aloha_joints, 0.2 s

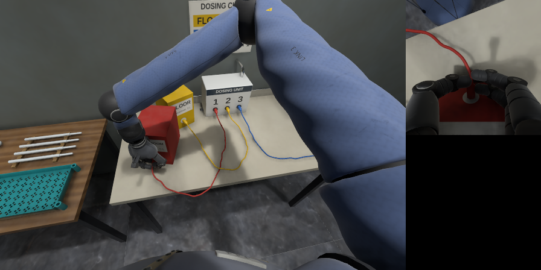R joints 103 -8 -111 110 -68 1 127, 517 233 47, 7 -3 -100, 18 98 -2, 1, tips 0 -15 158, 15 5 159, -15 13 159. Torso joints 674. Base. Head 0 48. Camera 133 1 687, 66 0 -75, 1 -100 0
[1.789, -0.133, -1.938, 1.922, -1.183, 0.023, 2.209, 0.01, 0.000, -0.015, 0.158, 0.015, 0.005, 0.159, -0.015, 0.013, 0.159, 0.674, 0.000, 0.000, 0.000, 0.007, 0.841]

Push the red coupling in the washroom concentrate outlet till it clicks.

[1.796, -0.157, -1.945, 1.889, -1.210, 0.058, 2.197, 0.00, 0.000, 0.003, 0.147, 0.015, -0.008, 0.151, -0.015, -0.001, 0.152, 0.674, 0.000, 0.000, 0.001, 0.008, 0.839]
